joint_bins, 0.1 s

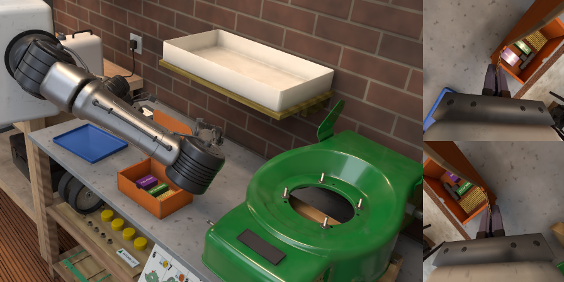R joints 56 50 -86 104 75 -45 -25, 480 -176 173, 15 48 -86, 96 -26 2, 2. L joints 33 38 -67 120 31 -68 26, 414 84 173, 37 -35 -86, -71 -70 -2, 2. Torso joints 512. Base. Camera -203 -1199 960, 51 71 -49, 83 -55 8

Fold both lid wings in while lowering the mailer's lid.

120 130 133 138 99 127 168 1 121 121 130 130 109 114 149 0 128 128 128 128
